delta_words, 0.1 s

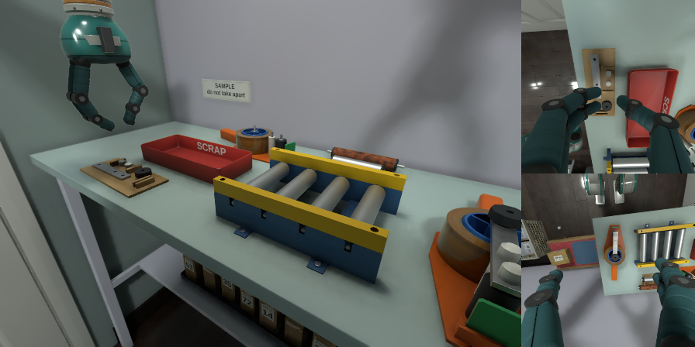R 218 -78 138, 0 100 -1, -79 0 61, 126, tips 0 -75 146, 12 74 147, -12 74 147. L -244 94 419, 0 100 0, 64 0 77, 21, tips 0 21 144, 12 -17 145, -12 -17 145. Base. Camera 190, 0 42 91, 100 0 0

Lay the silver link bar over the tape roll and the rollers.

R right 0 L left 24 down 28 near 11 ccw 4 close 11t500495499i500501500m500501500 B500500500
